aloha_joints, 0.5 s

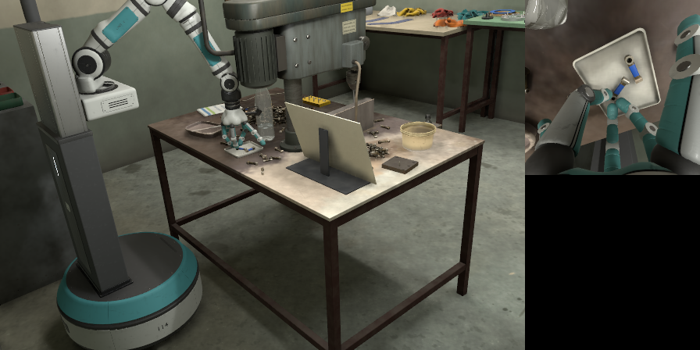R joints 35 45 108 0 26 137, 465 -281 29, 0 0 -100, -99 -15 0, 12, tips 0 -14 146, 111 -36 130, 8 11 147, -8 11 146, -109 -36 132. Torso joints 659. Base. Camera -489 -1823 728, 51 75 -42, 80 -60 -9
[0.606, 0.790, 1.893, -0.005, 0.456, 2.393, 0.08, 0.000, -0.014, 0.146, 0.111, -0.036, 0.130, 0.008, 0.011, 0.147, -0.008, 0.011, 0.146, -0.109, -0.036, 0.132, 0.659, 0.000, 0.000, 0.000]

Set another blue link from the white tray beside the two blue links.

[0.587, 0.803, 1.872, -0.005, 0.462, 2.402, 0.08, 0.000, -0.014, 0.146, 0.113, -0.037, 0.129, 0.009, 0.011, 0.147, -0.008, 0.012, 0.147, -0.114, -0.037, 0.128, 0.659, 0.000, 0.000, 0.000]
